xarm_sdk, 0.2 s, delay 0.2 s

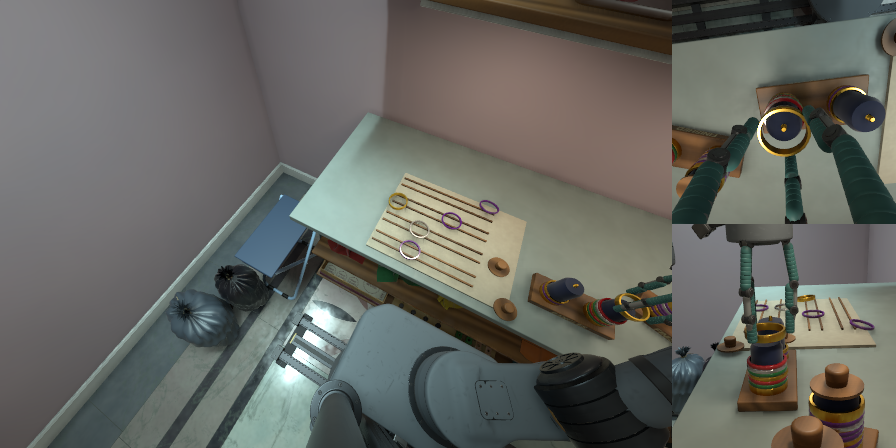R 478 -392 134, -1 0 -100, -58 81 1, 67. Base. Camera -3 201 790, 43 24 -87, 49 -87 0
arm.set_servo_cartesian([477.6, -392.3, 134.2, 179.6, -0.1, -144.5])
arm.set_gripper_position(443)
base.move(0.0, 0.0, 0.0)

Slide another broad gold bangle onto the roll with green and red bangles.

arm.set_servo_cartesian([477.3, -391.3, 98.8, 179.7, -0.1, -144.5])
arm.set_gripper_position(419)
base.move(0.0, -0.1, 0.0)
